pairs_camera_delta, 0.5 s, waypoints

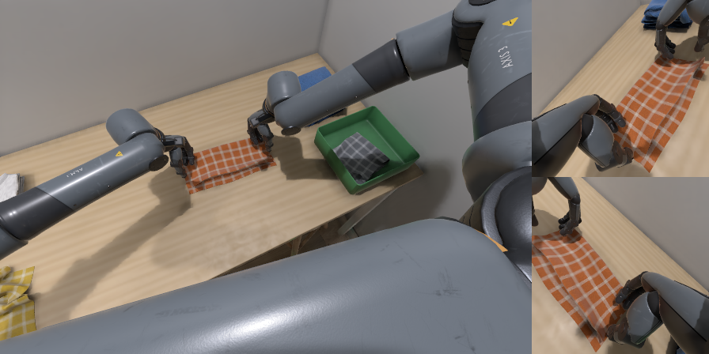R -9 -103 742, 13 70 70, -59 -52 62, 38, tips 17 20 124, 26 74 124, 6 74 125, -15 74 121. L -232 -29 705, 13 72 68, -3 69 -72, 36, tips 17 -20 123, 26 -73 125, 6 -73 124, -15 -73 121. Base. Camera 662, 0 -46 -89

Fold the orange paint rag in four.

R: position x=+3 y=-10 z=-49 rotation rx=+1.3 ry=+1.5 rz=+3.0 grip=+1 thumb thumb_x=+0 thumb_y=+0 thumb_z=+0 index index_x=+0 index_y=-1 index_z=+0 middle middle_x=+0 middle_y=+1 middle_z=+0 ring ring_x=+0 ring_y=+0 ring_z=-1 | L: position x=+4 y=-19 z=-45 rotation rx=+1.9 ry=+1.5 rz=+3.9 grip=+1 thumb thumb_x=+0 thumb_y=+0 thumb_z=+0 index index_x=+0 index_y=+0 index_z=+0 middle middle_x=+0 middle_y=+0 middle_z=+0 ring ring_x=+0 ring_y=+0 ring_z=+0 | base forward=+0 left=+0 turn_left=+0.0
